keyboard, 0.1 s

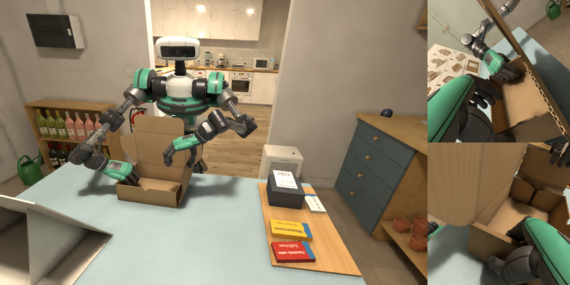R -330 513 691, 9 92 39, 100 -8 -5, 2, tips 20 41 122, 16 58 125, 4 58 123, -12 56 121, -27 55 109. L -110 386 632, -17 99 1, 98 17 -4, 59, tips 16 -10 124, 21 -83 126, 4 -83 125, -13 -84 122, -27 -86 109. Base. Camera 1341, 2 43 90, 100 -4 0

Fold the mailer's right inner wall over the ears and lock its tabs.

R> x2 L> d16 f1 s3 j1 x2
